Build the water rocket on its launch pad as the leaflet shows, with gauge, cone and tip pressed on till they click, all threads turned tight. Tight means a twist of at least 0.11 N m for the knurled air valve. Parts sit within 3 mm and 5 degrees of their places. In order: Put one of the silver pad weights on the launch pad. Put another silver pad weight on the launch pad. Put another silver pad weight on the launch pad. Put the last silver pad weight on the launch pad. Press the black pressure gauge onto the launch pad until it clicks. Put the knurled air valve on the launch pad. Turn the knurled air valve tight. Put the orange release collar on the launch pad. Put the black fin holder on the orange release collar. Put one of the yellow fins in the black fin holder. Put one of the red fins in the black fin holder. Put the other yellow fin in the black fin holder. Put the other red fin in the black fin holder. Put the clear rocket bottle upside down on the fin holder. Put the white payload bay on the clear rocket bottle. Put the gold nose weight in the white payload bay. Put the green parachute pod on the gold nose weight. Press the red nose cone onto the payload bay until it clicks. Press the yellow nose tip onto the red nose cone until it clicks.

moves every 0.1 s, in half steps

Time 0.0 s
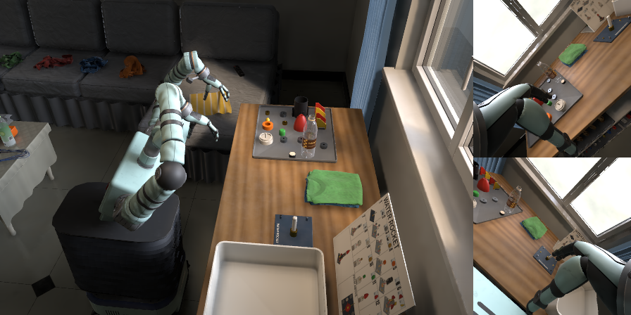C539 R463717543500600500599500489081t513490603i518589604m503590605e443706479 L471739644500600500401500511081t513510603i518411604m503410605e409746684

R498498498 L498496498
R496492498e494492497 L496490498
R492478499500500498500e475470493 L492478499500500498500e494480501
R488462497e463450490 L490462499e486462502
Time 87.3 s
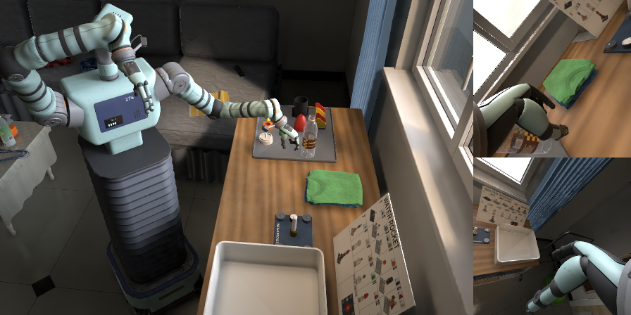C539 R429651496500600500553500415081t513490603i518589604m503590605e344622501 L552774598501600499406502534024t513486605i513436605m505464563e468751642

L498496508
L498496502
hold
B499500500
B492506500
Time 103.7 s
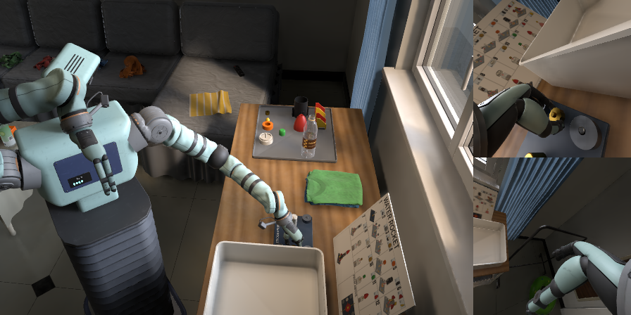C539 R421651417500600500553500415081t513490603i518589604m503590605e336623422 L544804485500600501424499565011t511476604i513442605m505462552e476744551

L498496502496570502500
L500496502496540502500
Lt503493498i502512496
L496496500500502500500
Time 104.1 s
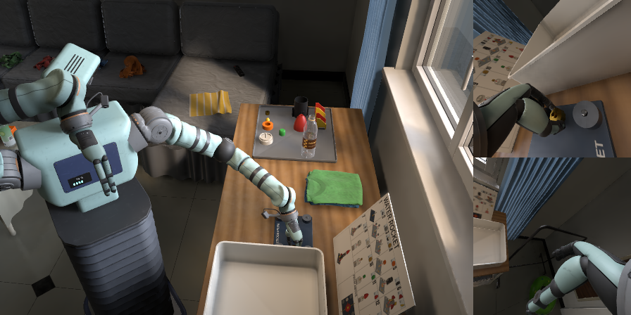C539 R421651417500600500553500415081t513490603i518589604m503590605e336623422 L544804486500600500449500586012t512477605i513443605m505462552e480739552

L496496500
hold
Lt501494499i501508498
L496496502500494500500t500498500i500503500
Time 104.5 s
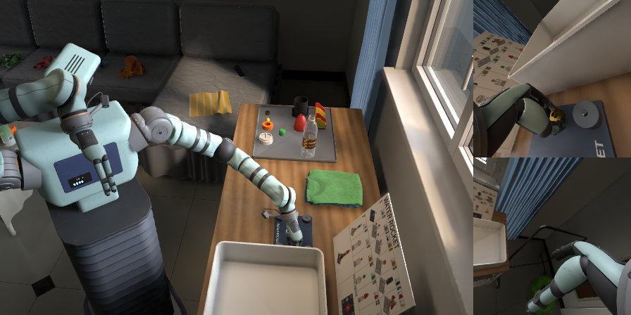C539 R421651417500600500553500415081t513490603i518589604m503590605e336623422 L544804486500600500449500586012t512477604i513443605m505462552e480739552

L496496502500486500500t500501500i500499500
L498496502500472500500i500499500
L498496502500456500500t500502500i500499500
L498496502500436500500t500503500i500499500
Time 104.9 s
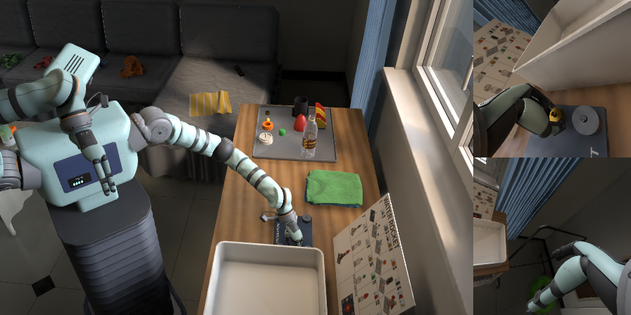C539 R421651417500600500553500415081t513490603i518589604m503590605e336623422 L544804486499600500432500574014t512478604i513441605m505462552e479740553

L498496502502416500500i500499500e460554472
L498496500502406498500
L500496500502404496500
L500494498502406498500
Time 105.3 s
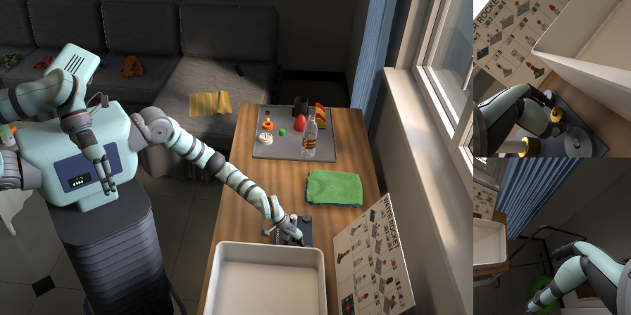C539 R421651417500600500553500415081t513490603i518589604m503590605e336623423 L544804486499600499401499515017t512481604i513439605m505462552e470752544

L498496500502406498500t500502500m500501504
L496496500502404498500m500502506
L496496498502406500500t501502500i500499500m500501507
L496496496504420500500m500500505
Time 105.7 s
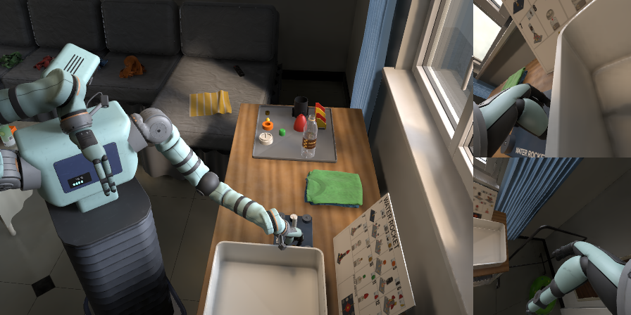C539 R421651417500600500553500415081t513490603i518589604m503590605e336623423 L544804486500600498416499446018t512482604i513439605m505464558e465757521

L496496498504438500500m500499504
L496496498504464500500
L496496498502488500500
hold
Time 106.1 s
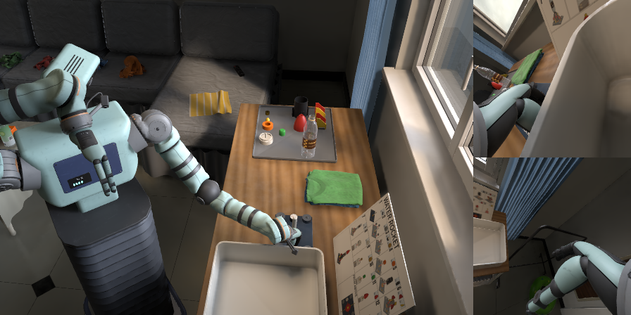C539 R421651417500600500553500415081t513490603i518589604m503590605e336622423 L544804486500600500436500423020t513483604i513438605m506463562e466754510

hold
L498496500502504500500t500497500i500502500m500500501e506498508
L498496500502508500500t500495500i500505500e505498512
L498496502500512500500
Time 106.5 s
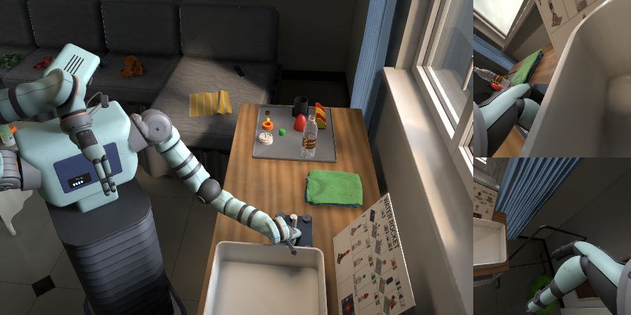C539 R421651417500600500553500415081t513490603i518589604m503590605e336622423 L544804486500600501434501425016t513481604i513440605m506463562e467754512

L498496500498514500500t500496500i500505500
L498496500498522500500t500499500i500501500
L496496502500536500500t500495499i501505499m500500499
L498496502500562500500t500491498i501509498m500500497
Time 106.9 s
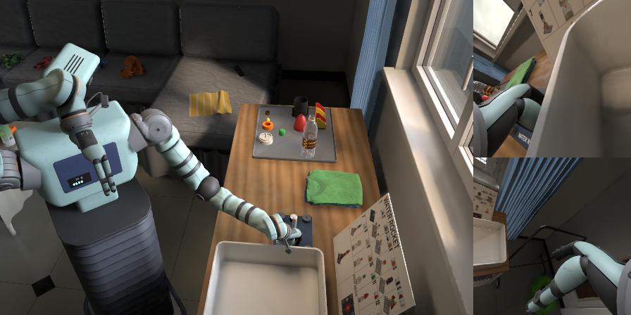C539 R421651417500600500553500415081t513490603i518589604m503590605e336622423 L544804486500600500421500439013t513479604i513442605m506463562e466756518

L498496500500584500500t500491497i501510497
L498496500498594500500t500489497i501511497m500500497e517488609
L498496502498596502500m500500497
L496496502498596502500t500490498
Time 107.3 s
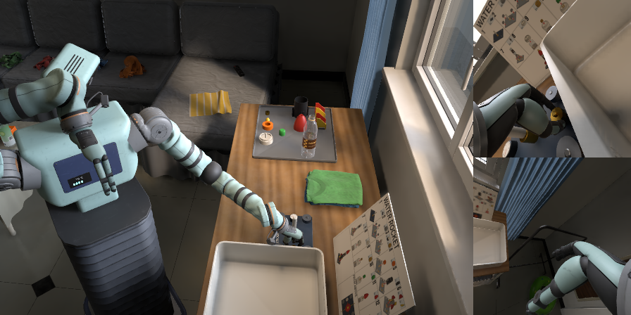C539 R421651417500600500553500415081t513490603i518589604m503590605e336623423 L544804486500600501400500502011t513477604i512443605m506463559e469754540

L496496500498596502500m500500497
L496496500498596502500
L496496500496594502500
L498496502496580502500t501492498m500500498
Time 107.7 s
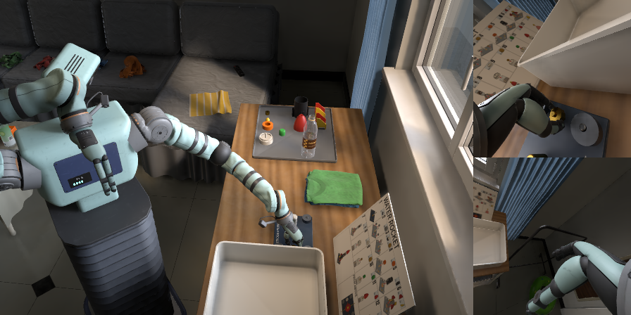C539 R421651417500600500553500415081t513490603i518589604m503590605e336623422 L544804486500600501421499562011t512476604i512442605m506463556e478742553

L498494502498564500500
L498494500498536500500
L496496500498512502500t502492498m500499498
hold
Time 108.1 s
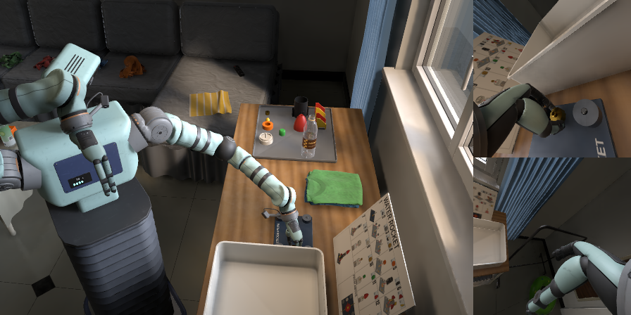C539 R421651417500600500553500415081t513490603i518589604m503590605e336623422 L544804486500600500451500587011t512476604i512443605m506463554e482738552

hold
L496496500500500500500
hold
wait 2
L496496500500494500500t501493499i502510498
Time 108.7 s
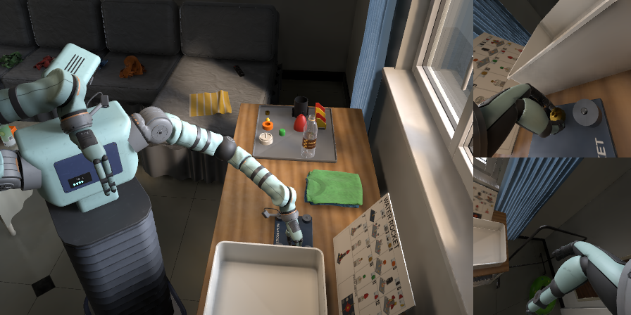C539 R421651417500600500553500415081t513490603i518589604m503590605e336623422 L544804486500600500451500587011t512476604i512443605m506462553e482738552

L496496500500486500500t501497499i501504499
L496496500500472500500t500501500i500499500
L496496502500456500500
L496498500500434500500t501502500i500499500
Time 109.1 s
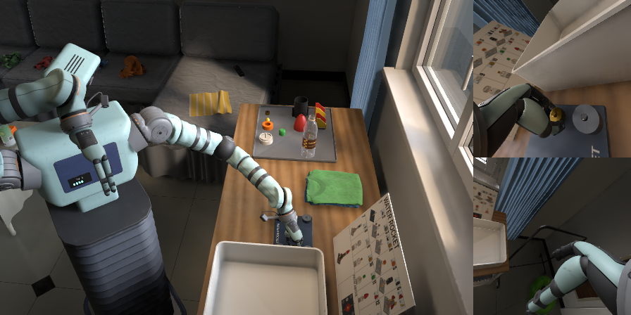C539 R421651417500600500553500415081t513490603i518589604m503590605e336623422 L544804486500600500434500575014t512477604i512440605m506462553e480738554

L498498500500414500500t501503500i500499500e460556476
L500496500502406498500t500503500i500498500
L500494500502402498500
L500494500502402498500t500502500m500500501
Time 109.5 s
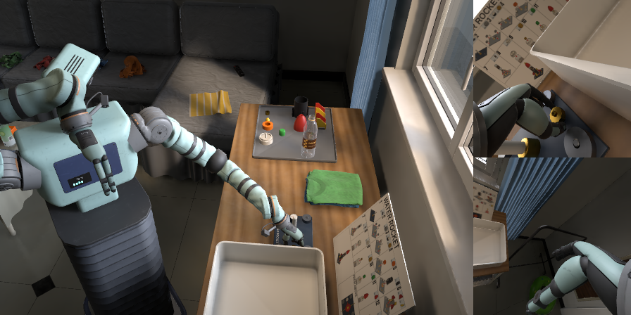C539 R421651417500600500553500415081t513490603i518589604m503590605e336623423 L544804486499600499401499516018t512480604i512438605m506462553e472751545

L498496500502402498500t500502500m500501505
L496496498504404498500
L496496498504406498500m500500505
L496496498504418498500m500500505
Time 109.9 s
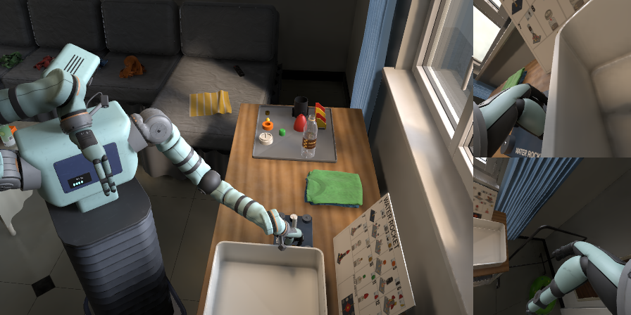C539 R421651417500600500553500415081t513490603i518589604m503590605e336623423 L544804486500600499416499446019t512482604i512438605m506463558e467756523

L496496498504434500500
L496496498502462500500m499500503
hold
hold
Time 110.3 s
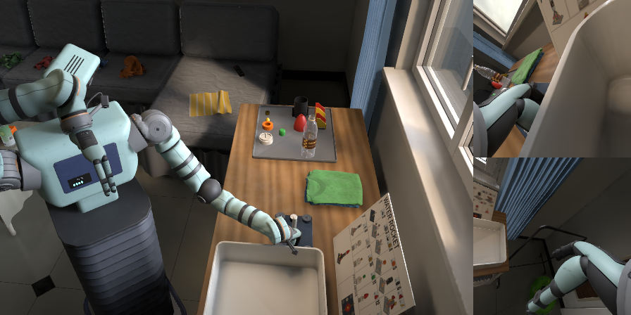C539 R421651417500600500553500415081t513490603i518589604m503590605e336623423 L544804486500600500436500423019t512482604i512438605m505463562e467754512

Li500501500
Lt500498501i500504500
L498496500500504500500t500496501i500506500
L498496502500508500500i500506500
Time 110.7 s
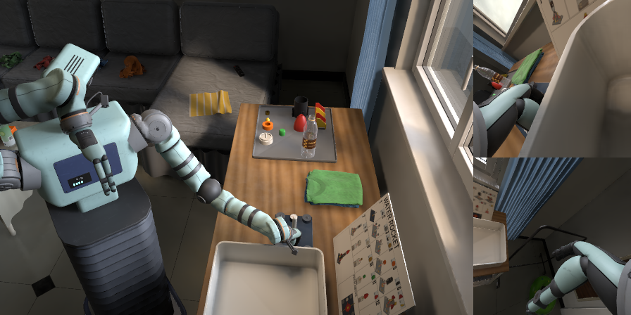C539 R421651417500600500553500415081t513490603i518589604m503590605e336623423 L544804486500600500435500424017t512481605i513440606m505463562e467754512

L498496502500510500500t500498500i500502500
L498494500500514500500t501495499i501505499e503502518
L498496500500524500500t501491497i501509497m500500497
L498496502500536500500t501490497i502512497
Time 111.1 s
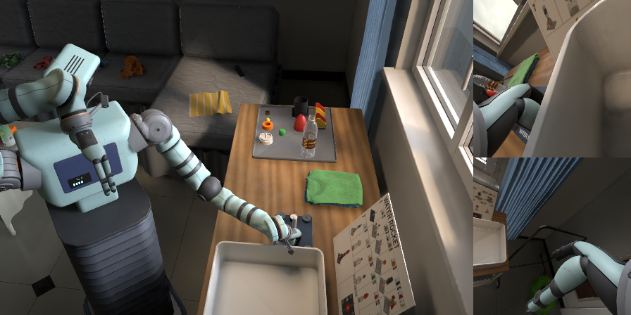C539 R421651417500600500553500415081t513490603i518589604m503590605e336623423 L544804486500600500426500433013t513478605i513443605m505463561e467755516

L498496502500560500500i501510497
L498496502498584500500t500489497i502511497m500500497e506498600
L496494500498594500500
L496494500498596500500m500500497
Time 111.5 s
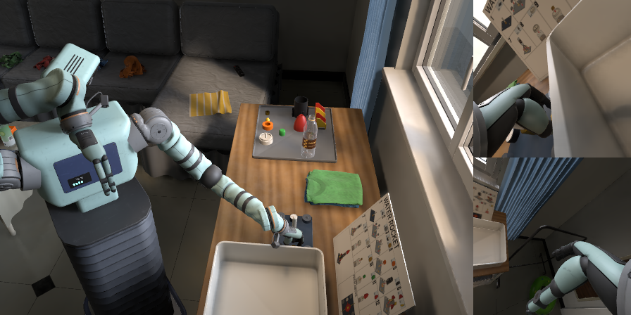C539 R421650417500600500553500415081t513490603i518589604m503590605e336622423 L544804486500600501401500483012t513477604i513443605m505463557e468755535

L498496500498596502500
L496496500498596502500t500491498i501511497m501500498e543440579
L496496500498596502500
L496496500498594502500m500500498
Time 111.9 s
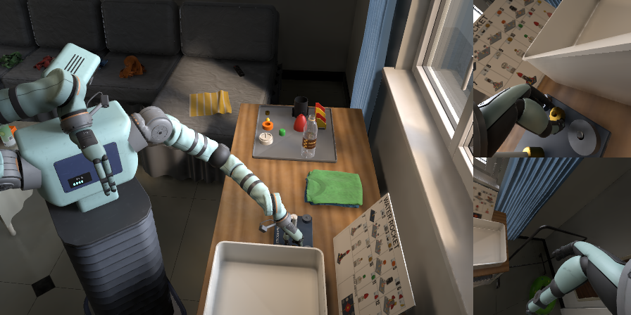C539 R421651417500600500553500415081t513490603i518589604m503590605e336623422 L544804486500600502416499554011t512476604i513442605m506463555e477743552

L498494502496582502500
L498492504496564500500
L498492502498536500500m500499499
hold
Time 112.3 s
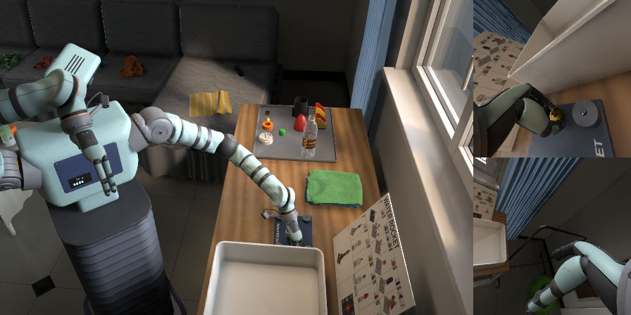C539 R421651417500600500553500415081t513490603i518589604m503590605e336623422 L544804486500600501450500586011t512476604i513442605m505463553e483735553

L498494500498502500500
hold
hold
L496494500500494500500t500494499i501510498
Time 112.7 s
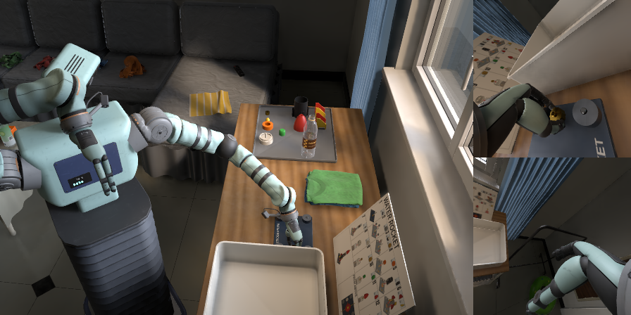C539 R421651417500600500553500415081t513490603i518589604m503590605e336623422 L544804486500600500450500587012t513476604i513442605m505462553e483736553

L496494500500486500500t500498500i500503500
L496494502500474500500t500501500i500499500
L496496502500458500500e488514505
L496498500502434500500t501502500i500498500
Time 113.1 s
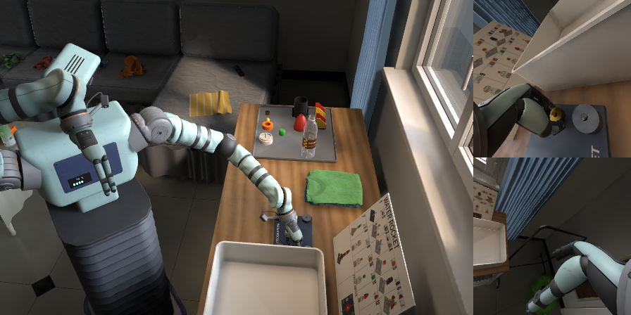C539 R421651417500600500553500415081t513490603i518589604m503590605e336623422 L544804486500600500434500575014t512477604i513440605m505462553e482736554

L498496500500414500500t501503500i500498500
L500496500500406498500
L498496500502402498500t500502500
L498496500502402498500t500502500m500501504
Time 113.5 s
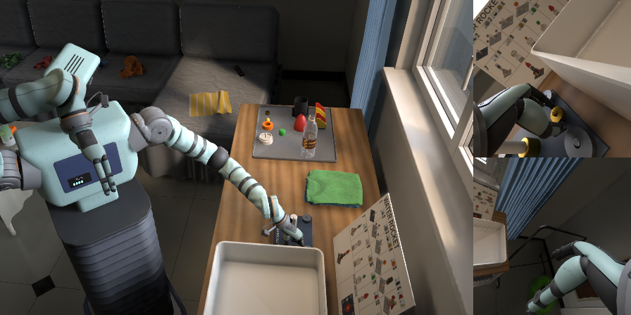C539 R421651417500600500553500415081t513490603i518589604m503590605e336623423 L544804486499600499401499515018t513480604i513438606m505462553e473749546

L498496498502404498500t500502500m500501506
L496496498502404498500t500502500m500501506
L496496498504406500500m500500505
L496498498504418500500t500501500
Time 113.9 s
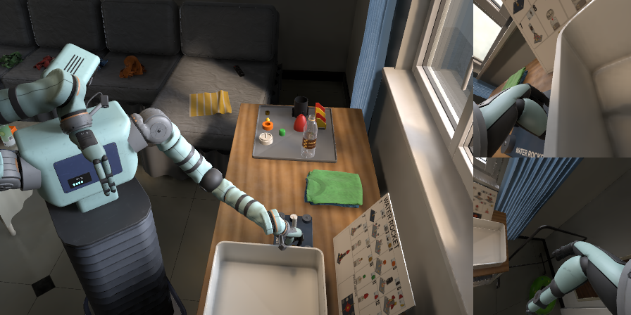C539 R421651417500600500553500415081t513490603i518589604m503590605e336623423 L545804486500600499416499445019t513482604i513438606m505463560e468755524

L494498498504436500500
L494496498502464500500m500500502
L494496498502488500500
Lm500500501
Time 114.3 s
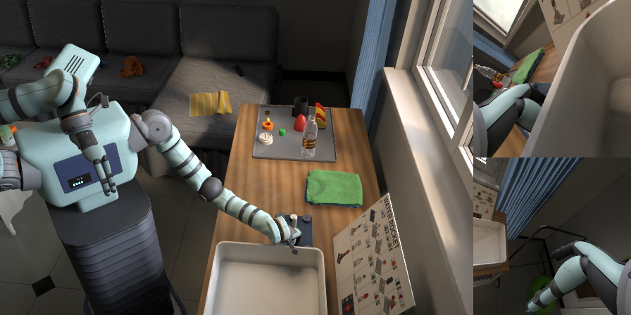C539 R421651417500600500553500415081t513490603i518589604m503590605e336623423 L544804486500600500437500423019t513482604i513438606m505463562e469754513

hold
L498496498
hold
L498496500500502500500t500496500i500506500
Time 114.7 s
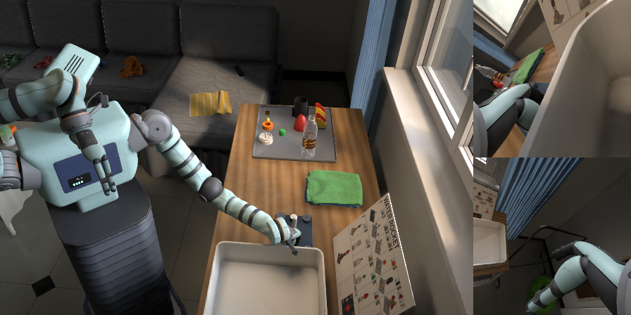C539 R421651417500600500553500415081t513490603i518589604m503590605e336623423 L544804486500600500437501423019t513483604i513438606m505463562e469753513

L498496500498506500500
L498496500498510500500t500496500i500506500
L498496502500512500500t500496500i500502499
L498496502500518500500t500499500i501505499
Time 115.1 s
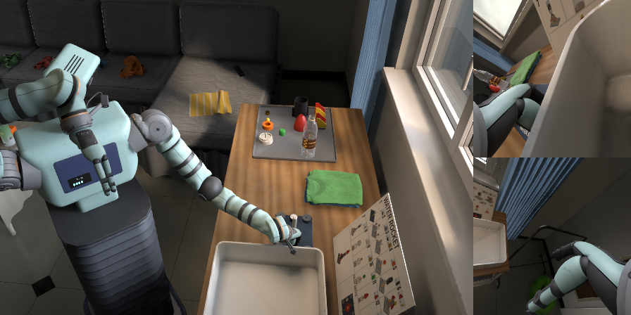C539 R421651417500600500553500415081t513490603i518589604m503590605e336623423 L544804486500600500432500427014t513479604i512442606m505463562e468754515

L498496500500528500500t500494499i501508498m500500498
L498496500500548500500t501491497i502512497m500500497e502504558
L498496500500574500500t500492498i501510498
L498496502498590500500t500494498i501508498m500500497
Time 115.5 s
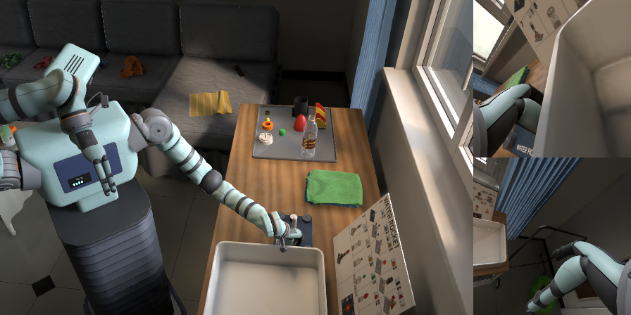C539 R421651417500600500553500415081t513490603i518589604m503590605e336622423 L544804486500600501410500457012t513478604i513444605m505463560e469755528

L496496502498596500500t500493499i501509498e523474607
L496496500498596502500t500492498i502510497m500500497
L496496500498598502500t499491498i502511497
L496496500498598502500t499492498m500500497
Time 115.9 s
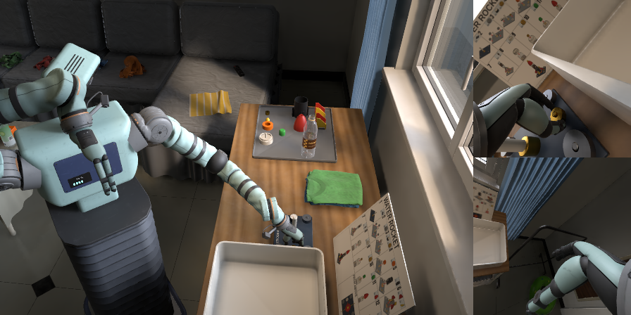C539 R421651417500600500553500415081t513490603i518589604m503590605e336623423 L544804486500600501404500529012t513477604i513443605m505463557e474747548

L494496500498598502500
L496496502496588502500m500500498
L498496504496574502500
L498494502498550500500t502493498m500499498
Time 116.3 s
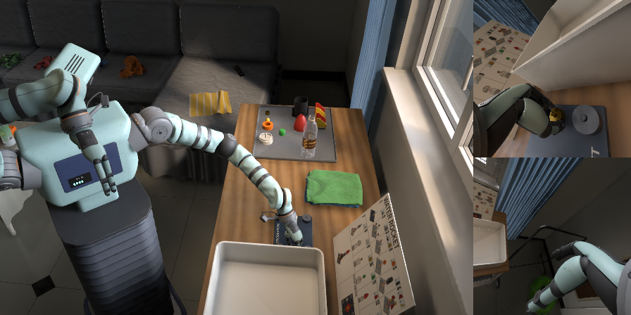C539 R421651417500600500553500415081t513490603i518589604m503590605e336623422 L544804486500600501442499582011t512477604i513443605m506463554e483735553

L498494502498522500500
hold
hold
L496494500500494500500t500495499i501509498
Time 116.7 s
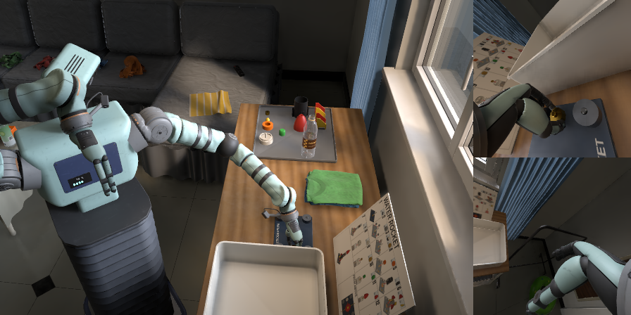C539 R421651417500600500553500415081t513490603i518589604m503590605e336623422 L544804486500600500451500587012t513477604i513443605m506462553e484734553

L496494500500486500500t500498500i500503500
L496496502500472500500t500501500i500499500
L496496502500456500500i500499500
L496496500502434502500t501502500i501499500
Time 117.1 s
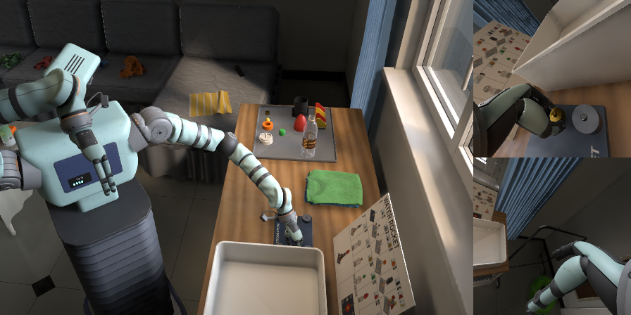C539 R421651417500600500553500415081t513490603i518589604m503590605e336623422 L544804486500600500437500578014t512478604i512441606m506462553e483734555

L498496500502414500500t500503500i500499500e463558480
L500496500500404498500t500503500i500499499
L500496502500400498500
L500496500502400498500m500500501
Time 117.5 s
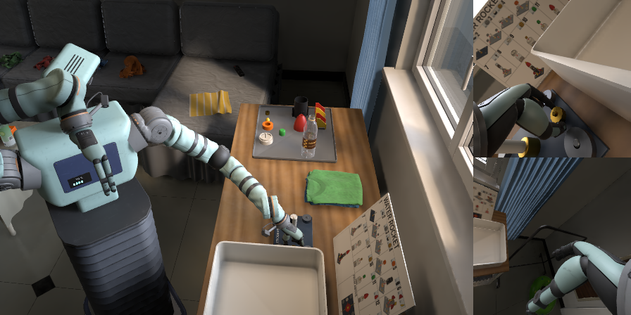C539 R421651417500600500553500415081t513490603i518589604m503590605e336623423 L544804486499600499401499515017t513481604i513439605m506462553e475747547

L498496498504402498500t500501500m500501504
L496496498504402498500t500502501m500502506
L496496498502404498500m500501506
L496498498502416500500
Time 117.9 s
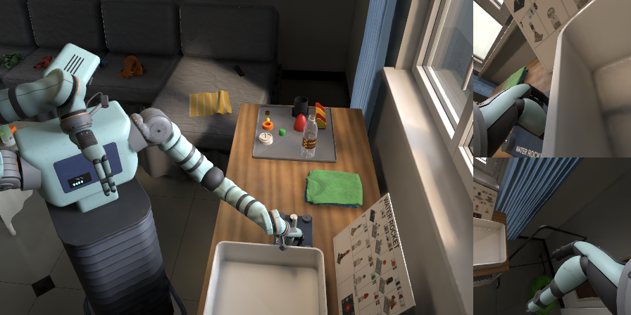C539 R421651417500600500553500415081t513490603i518589604m503590605e336623423 L545804486500600498417499444019t513482604i513439605m506464558e470754525

L494498498504434500500m500499503
L494496496504464500500
L494496496502488502500m500500502
L496496500
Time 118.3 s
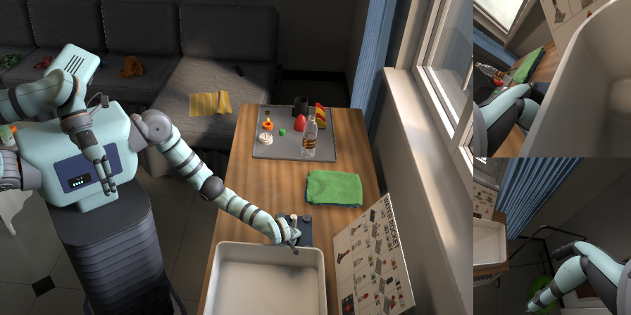C539 R421651417500600500553500415081t513490603i518589604m503590605e336622423 L544804486500600500439500421019t513483605i513439605m506463561e470753513

hold
Lt500496500i500501501
L498496500500504498500t500494500i500503501
L498496500500508498500i500504500e503500514
